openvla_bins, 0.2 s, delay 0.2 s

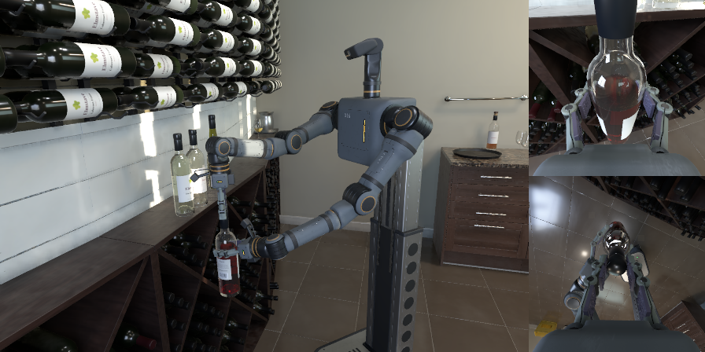R -142 124 1219, 4 96 26, -3 -26 96, 30. L -140 256 1259, -78 14 61, 56 -25 79, 72. Camera 1568, -4 -96 -26

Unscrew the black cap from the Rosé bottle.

128 127 128 123 46 106 2 128 128 128 128 128 128 150
